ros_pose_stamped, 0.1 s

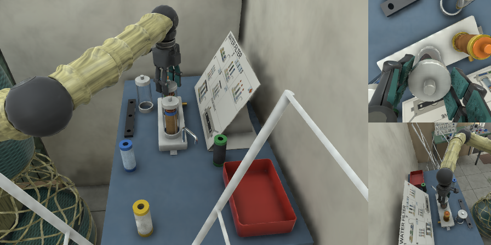R 718 157 181, 0 1 -100, 53 85 1, 56. Camera 870 -714 721, -9 77 -63, 100 9 -3
pose: {position: {x: 0.7177, y: 0.1574, z: 0.1809}, orientation: {x: -0.275, y: -0.961, z: -0.003, w: 0.000}}
gripper: {position: 0.0564}

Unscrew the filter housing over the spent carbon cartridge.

pose: {position: {x: 0.7180, y: 0.1574, z: 0.1816}, orientation: {x: -0.052, y: -0.999, z: -0.003, w: 0.001}}
gripper: {position: 0.0426}
